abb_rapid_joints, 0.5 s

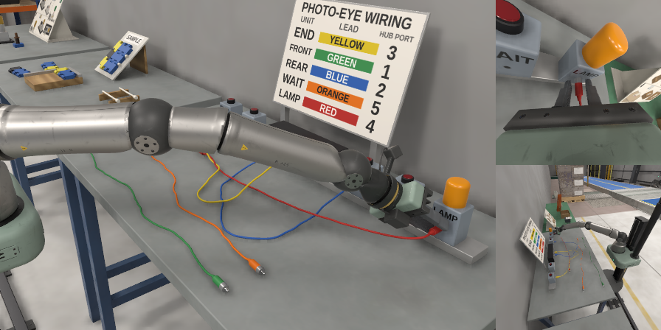R joints 46 78 20 34 -17 15 -53, 751 -570 62, 69 -44 -57, 0 -79 61, 27. Torso joints 530. Base. Camera -7 -968 573, 54 72 -44, 80 -60 0
MoveAbsJ [45.8,77.9,20.2,33.5,-16.7,15.5,-53.2], vmax, fine, tool0;
g_MoveTo 26.7;
Set_torso [529.9];
Set_base [0.0,0.0,0.0];

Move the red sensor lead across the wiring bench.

MoveAbsJ [52.8,70.8,29.7,46.6,-16.7,16.8,-62.2], vmax, fine, tool0;
